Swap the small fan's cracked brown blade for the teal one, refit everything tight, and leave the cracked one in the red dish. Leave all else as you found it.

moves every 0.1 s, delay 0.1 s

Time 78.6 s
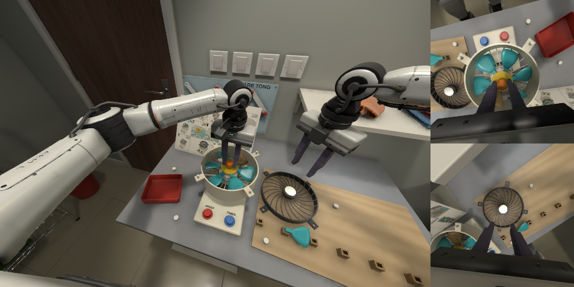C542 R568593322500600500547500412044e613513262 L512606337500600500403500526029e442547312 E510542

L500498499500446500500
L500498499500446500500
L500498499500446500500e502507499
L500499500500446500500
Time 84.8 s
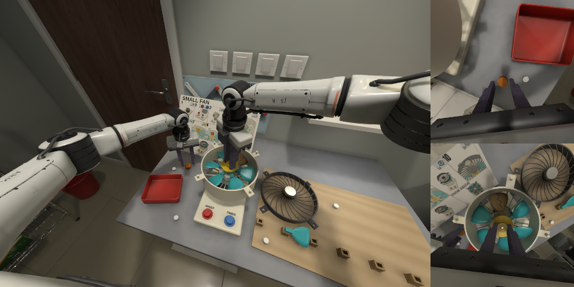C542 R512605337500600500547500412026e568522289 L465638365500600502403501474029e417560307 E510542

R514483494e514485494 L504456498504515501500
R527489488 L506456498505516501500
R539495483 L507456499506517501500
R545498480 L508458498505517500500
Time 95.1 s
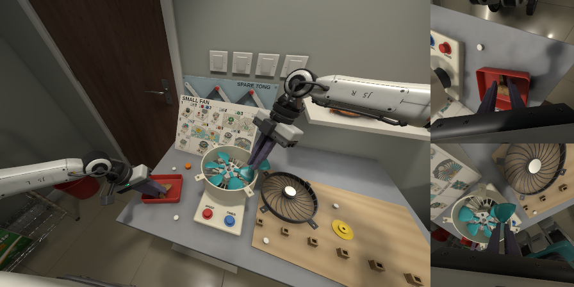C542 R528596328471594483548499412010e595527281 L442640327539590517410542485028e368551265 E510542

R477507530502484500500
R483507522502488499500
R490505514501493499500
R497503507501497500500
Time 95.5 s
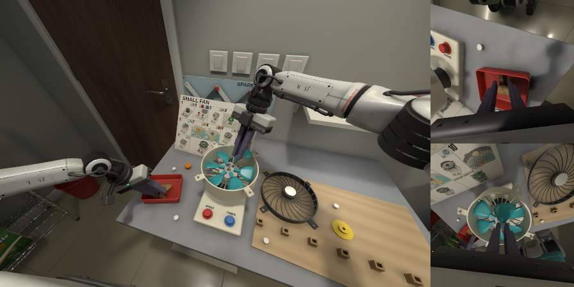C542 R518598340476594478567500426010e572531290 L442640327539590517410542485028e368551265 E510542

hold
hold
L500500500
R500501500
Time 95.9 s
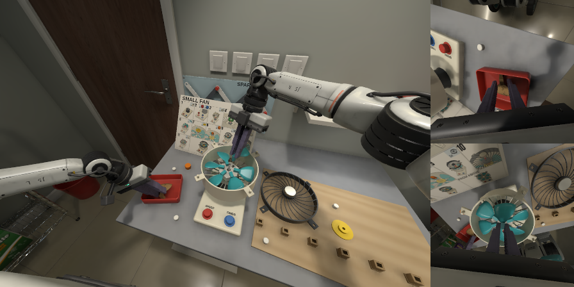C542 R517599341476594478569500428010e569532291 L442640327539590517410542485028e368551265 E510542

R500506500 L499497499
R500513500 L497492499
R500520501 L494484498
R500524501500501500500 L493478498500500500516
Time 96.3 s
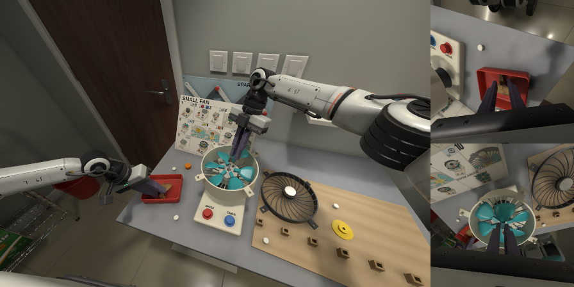C542 R517601341476594478569500428010e569534291 L442639327539590517410542485028e367550264 E510542

R500521500 L496477503499499502500
R500516500 L503480511498499504500
R500511500 L513490524497498507500
R500506500 L521500534495497509500e527518548
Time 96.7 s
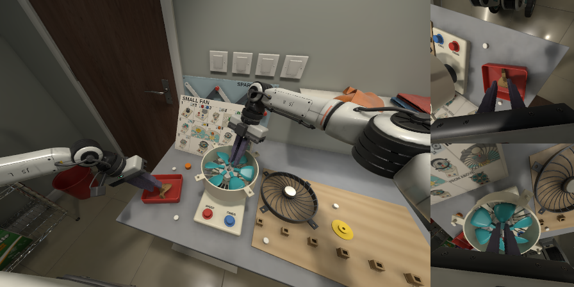C542 R517610342476595478568500427010e568538291 L440629328536592516409539483034e367547264 E510542

R500503500 L526504539495497511500e537519555
L526505540495497512500e545517554
R500502500 L526507540495496511500
L526508540495496511500
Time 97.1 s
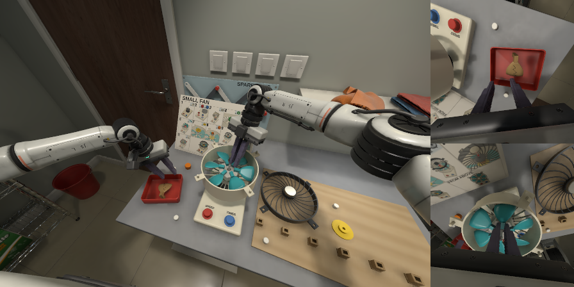C542 R517612342476594478568500427010e568539291 L451630344521597510405523477044e382556286 E510542

L525509538495497511500
L523510535495498511500
L517509526497498508500
L510506516499499505500
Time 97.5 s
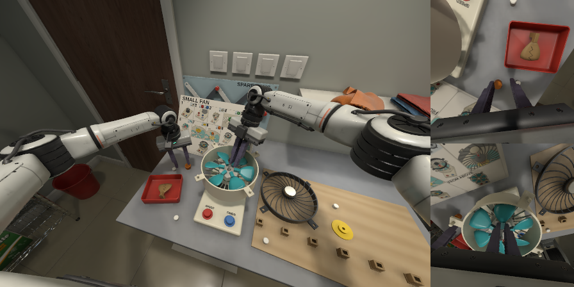C542 R517612342476594478568500427010e568539291 L462634361504600501404505471044e409558304 E510542

L504504508
hold
hold
hold
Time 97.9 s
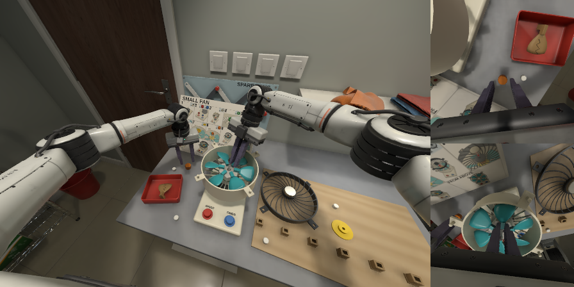C542 R517612342476594478568500427010e568539291 L465635365500600500405500470044e417558308 E510542

hold
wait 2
L499501501
hold
hold
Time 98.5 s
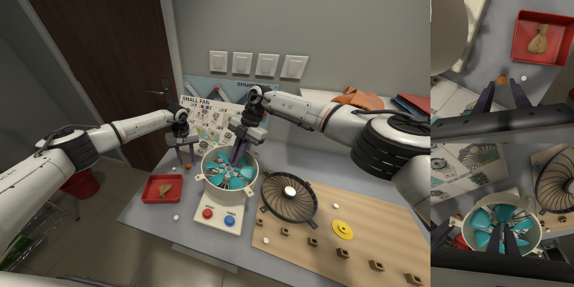C542 R517612342476594478568500427010e568539291 L464636365500600500405500470044e417559307 E510542

hold
R500502500500500500510
R500502500500500500506
hold
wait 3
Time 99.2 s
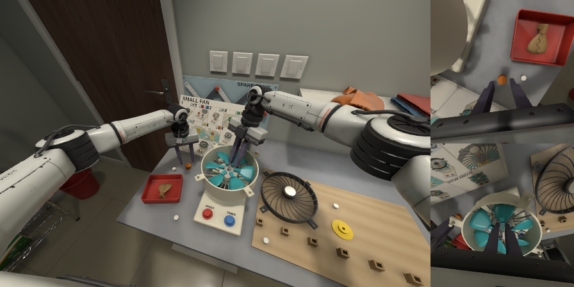C542 R517612342476594478568500427016e568539291 L464636365500600500405500470044e417559307 E510542

R500499500 L500503500
R500495500 L500509500
R501486500 L500516500
R501475499 L500521499
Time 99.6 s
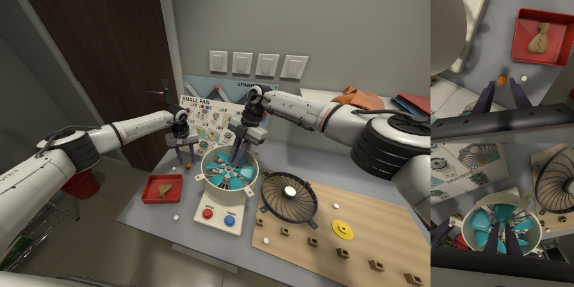C542 R517611342476594478568500427016e568539291 L464638365500600500405500470044e417559307 E510542

R506470497501501499528 L500520499500500500500
R516472492501502498500e522476494 L499515500
R527482487502502497500e534480490 L500507501500500500460
R536496482502503497500e544489485 L500502500500500500460
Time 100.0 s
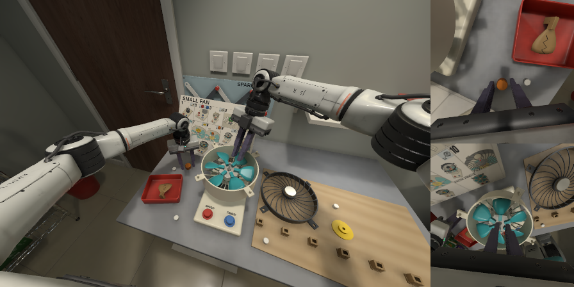C542 R520599340477595480567500426016e574531289 L464645365500600500405500470044e419563307 E510542

R542507479502503497500 L501500500500500500460
R545511478502503497500 L500500500500500500460
R545512477502503497500
R546513476502503497500
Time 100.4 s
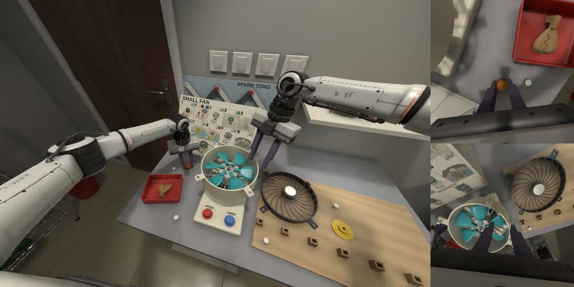C542 R538601331481597485564500423044e595527281 L464646365500600500405500470029e420563307 E510542

R545515477502503497500
R544517478502503496500
R544518478502504496500e529501471
R543519478502504496500
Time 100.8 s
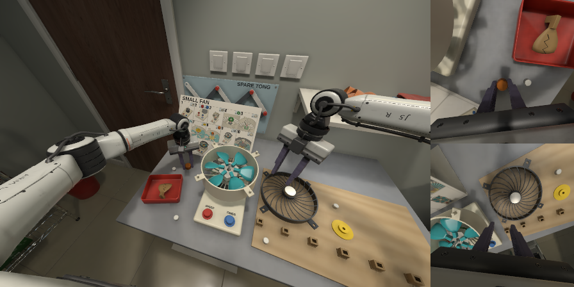C542 R558607321485598489560500420044e612529268 L464646365500600500405500470029e420563307 E510542

R543520478502503496500
R543522478502503496500
R543521478502503497500
R543520478502503497500
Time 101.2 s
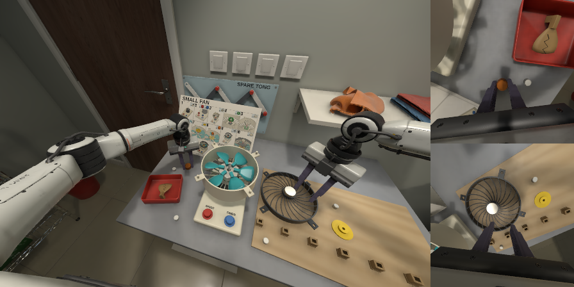C542 R577616311490599494555501417044e623531254 L464646365500600500405500470029e420563307 E510542

R543521478502503496500
R543521478501504496500e512506470
R543520479501504496500e510503470
R541519480502503496500
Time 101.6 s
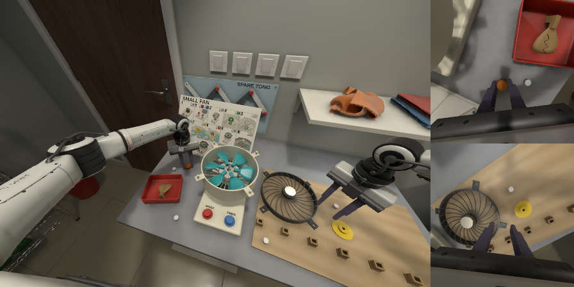C542 R596626301495600497551500414044e631535239 L464646365500600500405500470029e420563307 E510542

R534516483502502496500
R524511488501502497500 L500500500
R513506493
hold
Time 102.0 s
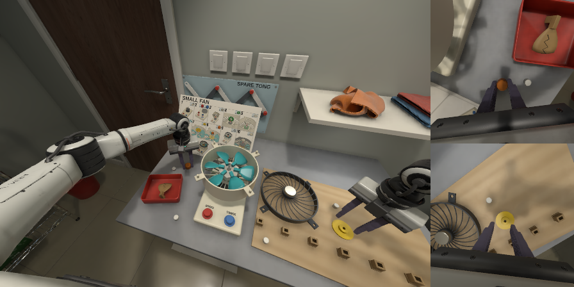C542 R611632294499600500547500412044e633536228 L464645365500600500405500470029e419563307 E510542

R501501500
hold
hold
hold
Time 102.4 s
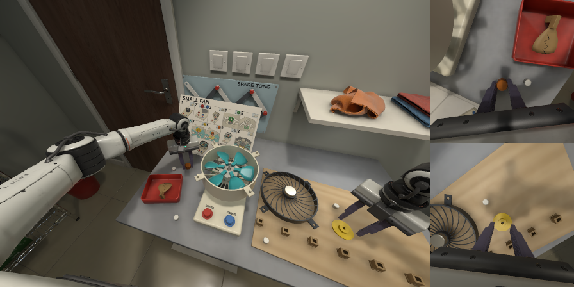C542 R612633294500600500547500412044e634537227 L464646365500600500405500470029e419563307 E510542

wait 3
R500505500
R500512500
R500519500
R500522500
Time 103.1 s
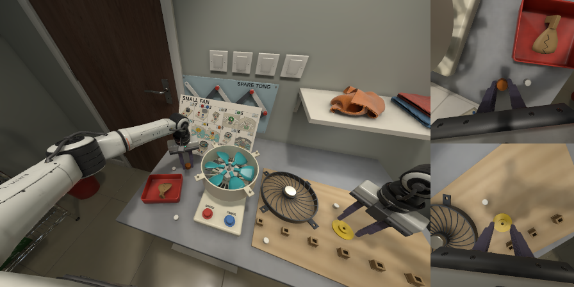C542 R612635294500600500547500412044e634537228 L464646365500600500405500470029e419563307 E510542

R500517500
R500509500
R500504500
R500501500
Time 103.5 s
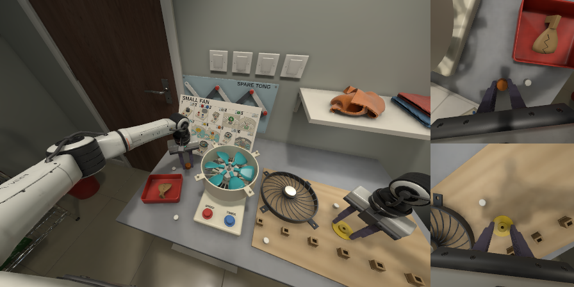C542 R612642294500600500547500412044e633539231 L464646365500600500405500470029e419563307 E510542

hold
R500499500500500500460
R500499500500500500460
R500500500500500500460
hold
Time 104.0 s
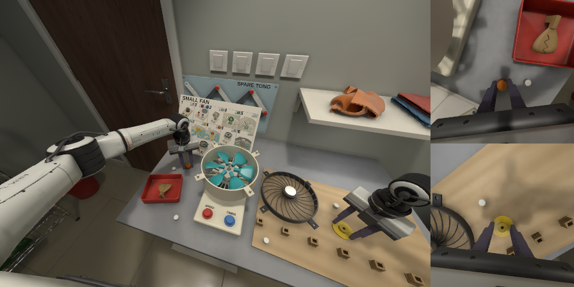C542 R612642293500600500547500412044e633539231 L464646365500600500405500470029e419563307 E510542

R500500500500500500462
hold
hold
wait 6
R499496501 L500495499
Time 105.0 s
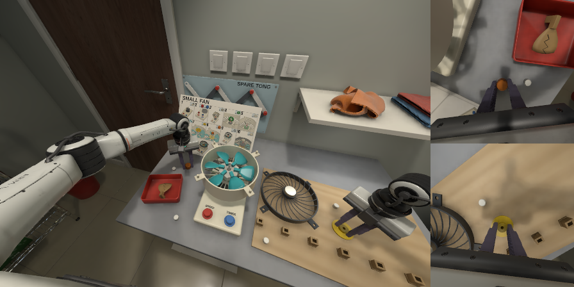C542 R612642293500600500547500412026e633539231 L464646365500600500405500470029e419563307 E510542

R496490502500501500500 L500490499500498500500
R487481506500502500500 L499482499500494500500
R478474510500503500500 L499476499500490500500
R470470515500504500500 L498473498500486500500
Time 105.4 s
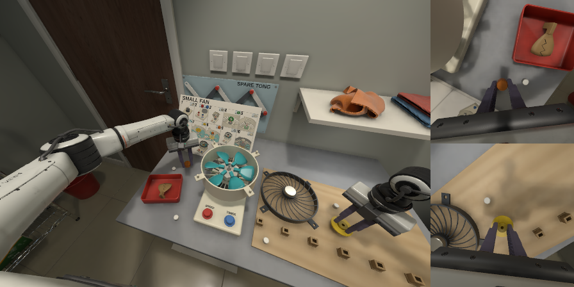C542 R608636295500600500545500411026e633538231 L464640365500600500407500464029e418561307 E510542

R466469517500505500500e493488523 L497472497500484500500
R463468518500505500500e491484526 L498471497500483500500
R463469518500505500500 L498472497499483500500
R463469517499505501500 L497472497499483500500
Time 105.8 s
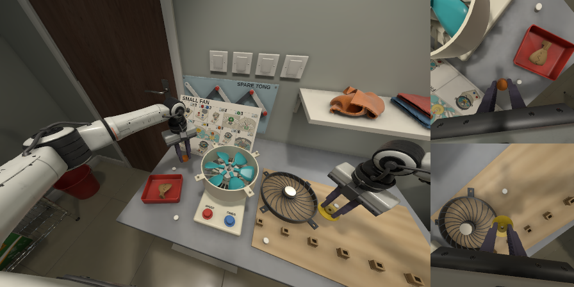C542 R593623303500600500538500408026e630533240 L463627364500600501418500442029e414556307 E510542

R463469518500505501500 L496472496499483500500
R463469518500505500500 L495472495500483500500
R463469518500506500500 L496472494500483500500
R463470519500506500500 L496472494500483500500
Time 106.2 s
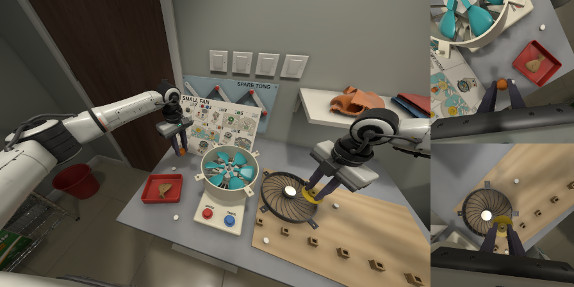C542 R577609311500600500531500405026e624527252 L461615362500600501436501423029e410552307 E510542

R462474519500505501500 L495473494499483500500
R459482520500505501500e473487529 L495473495499483500500
R457491522501505500500e468489531 L495473495499483500500
R455496523501505500500 L495473495500483500500
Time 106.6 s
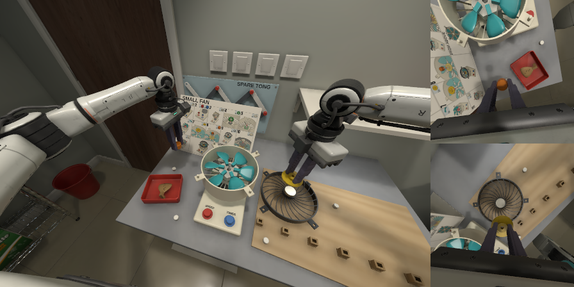C542 R559599320500600499523499403026e613522265 L459603359500600500459500409029e407547306 E510542

R454499523500505500500 L496475495500485500500
R454500523501505500500 L497482496500489500500
R454500523501505501500 L498489498499493500500
R455500522501505501500 L499495499499496500500
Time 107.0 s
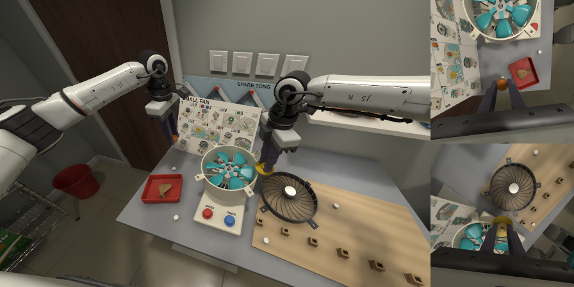C542 R539598330501600499515499401026e596520279 L458593357500600500478500402029e405543306 E510542

R459501520501505500500
R470500515501504500500 L500500500
R481500510
R492500505
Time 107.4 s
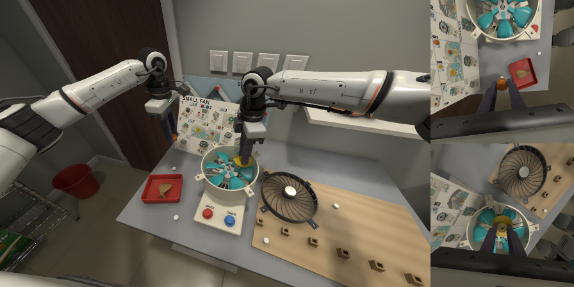C542 R523598337500600499508499400026e579522287 L458592357500600500480500402029e406543306 E510542

hold
hold
hold
hold
R495501500
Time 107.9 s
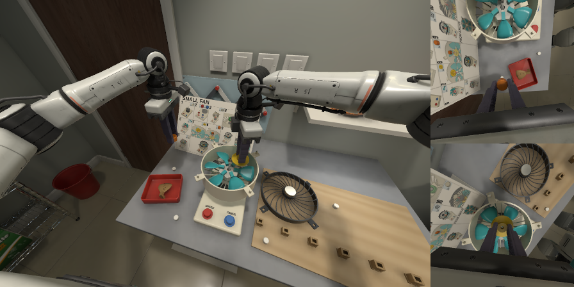C542 R522598338500600500508500400026e577523288 L457592357500600500480500402029e406543306 E510542

R490503499
R483505498
R479507498
R482510499
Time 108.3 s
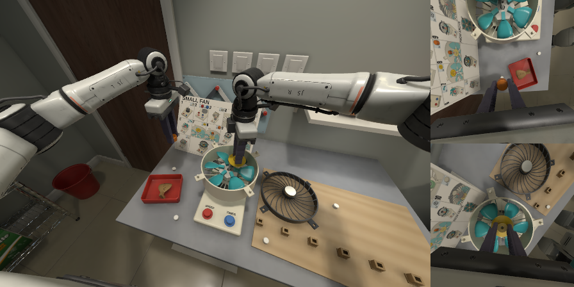C542 R517600338500600500508500400026e573523289 L457592357500600500480500402029e406543306 E510542

R490513499
R496513500
R499511500e498502501
R500510500
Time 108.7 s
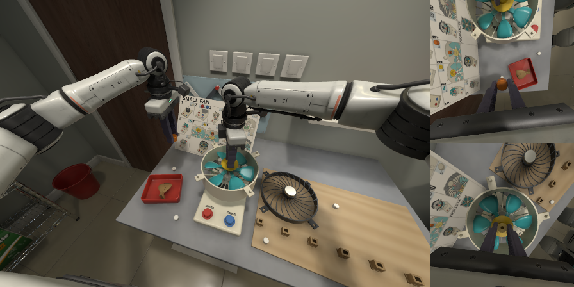C542 R512605337500600500508500400026e569526290 L458592357500600500480500402029e406543306 E510542

R500509500
R500510500
R500512500
hold
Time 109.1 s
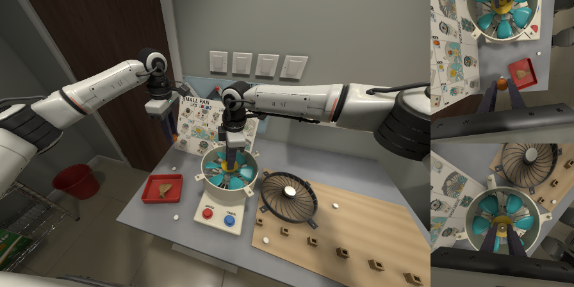C542 R512607338500600500508500400026e569527290 L457592357500600500480500402029e406543306 E510542

hold
R500510500
R500508500
R500504500
R500500500
R500498500
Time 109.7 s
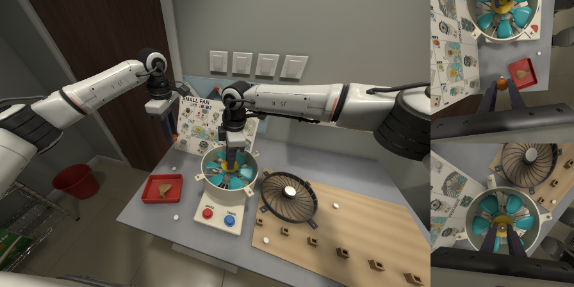C542 R512607338500600500508500400026e569527290 L457592357500600500480500402029e406543306 E510542

R500496500
hold
hold
hold
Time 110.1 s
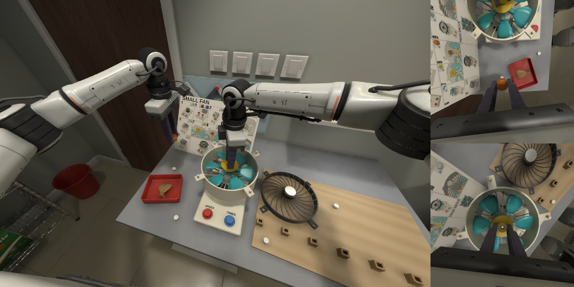C542 R512606337500600500508500400026e569526290 L457592357500600500480500402029e406543306 E510542

R500500500
hold
R500502500
R500504500
R500507499
R499508499
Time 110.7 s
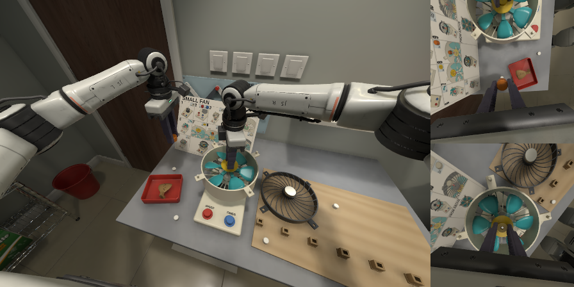C542 R512606337500600500508500400026e569526290 L457592357500600500480500402029e406543306 E510542

R499510499
R500512499
hold
hold
